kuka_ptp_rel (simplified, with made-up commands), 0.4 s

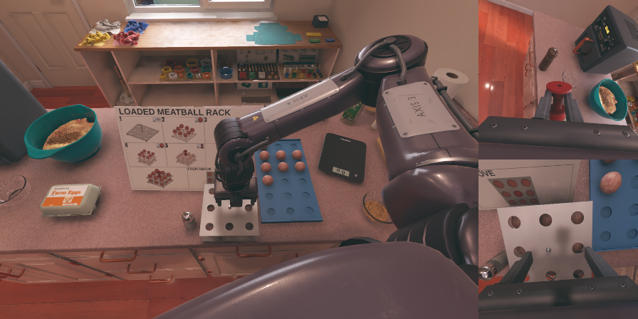R joints 94 36 -116 117 -68 -13 11, 390 -133 102, 9 -3 -100, -37 -93 0, 89. L joints 119 97 -103 121 -77 -35 -8, 481 507 345, 61 42 -68, 77 -51 38, 21. Torso joints 903. Base. Head -23 53. Camera 124 -26 692, 55 -24 -80, -40 -92 0

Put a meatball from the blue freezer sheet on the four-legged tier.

R: PTP_REL {A1 6.82, A2 16.14, A3 -3.25, A4 6.06, A5 -0.42, A6 0.32, A7 -15.98}
R: GRIP(56.7)
L: PTP_REL {A1 0.41, A2 -0.36, A3 0.49, A4 -0.54, A5 -0.75, A6 0.60, A7 -0.03}
L: GRIP(9.3)
SET_torso({t1 -5.7})
